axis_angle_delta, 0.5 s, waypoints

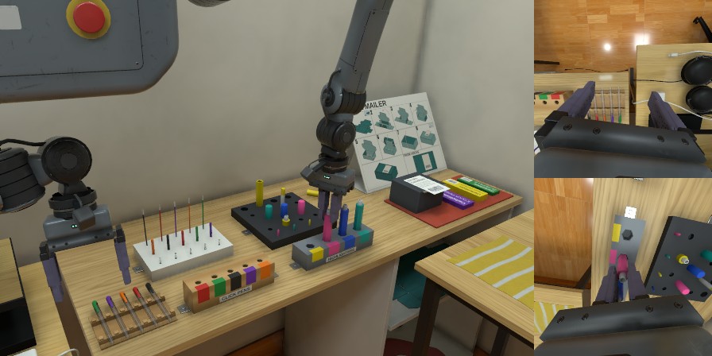R 131 -555 116, 0 0 -100, 87 50 0, 20. L -11 -13 170, -24 -6 -97, 4 100 -7, 94. Base. Camera -661 -22 624, 83 -38 -40, -41 -91 2

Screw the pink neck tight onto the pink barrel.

right position: 0.0 0.0 0.0; rotation: 0.01 0.00 -1.00 1.3; gripper: 3.5
left position: 0.0 0.0 0.0
base: 0.0 0.0 0.0
